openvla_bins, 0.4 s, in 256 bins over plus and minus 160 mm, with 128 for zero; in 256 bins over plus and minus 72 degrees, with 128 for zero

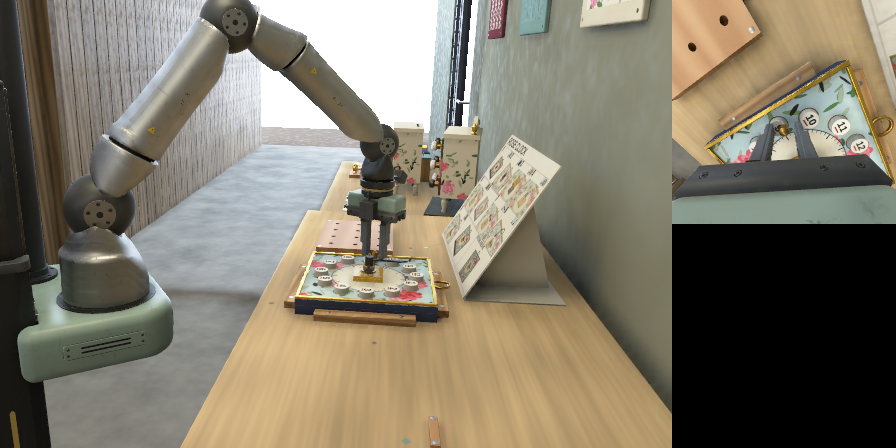R 80 56 1255, -3 96 27, 85 16 -50, 28. Base. Camera 453, 3 -96 -28

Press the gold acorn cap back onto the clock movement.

128 128 128 128 128 128 0 128 128 128
